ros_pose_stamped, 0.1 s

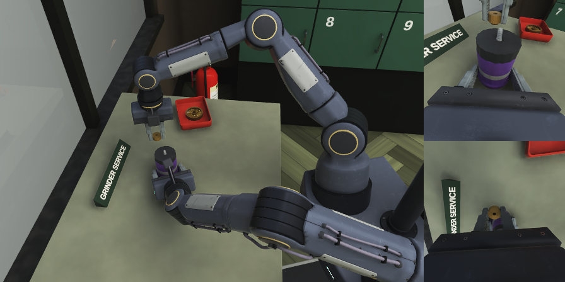R 538 -415 91, 0 0 -100, -100 4 0, 25. L 523 -333 15, 8 -91 -42, -100 -9 0, 68. Base. Camera 540 377 845, -15 -69 -71, -97 22 -1
right_pose: {position: {x: 0.5384, y: -0.4145, z: 0.0910}, orientation: {x: 0.693, y: -0.721, z: 0.001, w: 0.000}}
right_gripper: {position: 0.0250}
left_pose: {position: {x: 0.5231, y: -0.3326, z: 0.0153}, orientation: {x: 0.622, y: -0.566, z: 0.398, w: 0.365}}
left_gripper: {position: 0.0684}
base: {forward: 0.0000, left: 0.0000, turn_left: 0.000}

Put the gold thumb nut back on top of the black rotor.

right_pose: {position: {x: 0.5341, y: -0.3941, z: 0.1089}, orientation: {x: 0.832, y: -0.554, z: 0.001, w: 0.000}}
right_gripper: {position: 0.0000}
left_pose: {position: {x: 0.5228, y: -0.3326, z: 0.0123}, orientation: {x: 0.624, y: -0.568, z: 0.396, w: 0.362}}
left_gripper: {position: 0.0586}
base: {forward: 0.0001, left: -0.0001, turn_left: 0.001}
